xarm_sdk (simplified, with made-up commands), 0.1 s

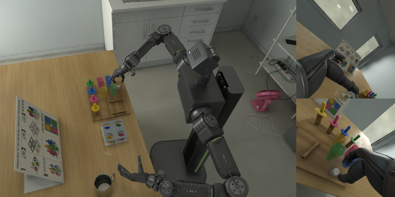R 473 -318 79, 0 0 -100, 100 0 0, 34, tips 13 16 104, 20 62 105, 5 63 105, -8 34 56, -18 33 50. L 450 333 230, 35 -94 0, -94 -35 0, 81, tips 13 10 103, 18 -89 104, 3 -90 105, -11 -90 102, -24 -88 86. Base. Camera 504 797 1260, -14 -62 -77, -99 13 8
right.set_servo_cartesian([472.9, -317.7, 79.1, 179.8, 0.2, 90.1])
right.set_gripper_position(358)
right.move_thumb(12.5, 16.1, 104.1)
right.move_index(20.0, 62.4, 105.1)
right.move_middle(5.1, 62.8, 104.8)
right.move_ring(-8.3, 33.8, 55.7)
right.move_little(-18.1, 32.7, 50.4)
left.set_servo_cartesian([450.2, 333.4, 230.0, -11.1, -89.9, 121.4])
left.set_gripper_position(850)
left.move_thumb(12.7, 10.4, 103.3)
left.move_index(17.7, -89.1, 104.2)
left.move_middle(3.3, -89.6, 105.2)
left.move_ring(-10.5, -90.1, 102.1)
left.move_little(-23.6, -87.9, 85.7)
base.move(0.0, 0.0, 0.0)

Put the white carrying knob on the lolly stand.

right.set_servo_cartesian([472.1, -317.4, 75.7, 179.6, 0.3, 90.1])
right.set_gripper_position(361)
right.move_thumb(12.8, 15.6, 104.0)
right.move_index(20.0, 61.9, 105.2)
right.move_middle(5.1, 63.0, 104.8)
right.move_ring(-8.3, 33.8, 55.9)
right.move_little(-17.9, 32.7, 50.5)
left.set_servo_cartesian([449.6, 333.5, 230.2, -17.1, -89.8, 127.4])
base.move(0.0, -0.1, 0.0)
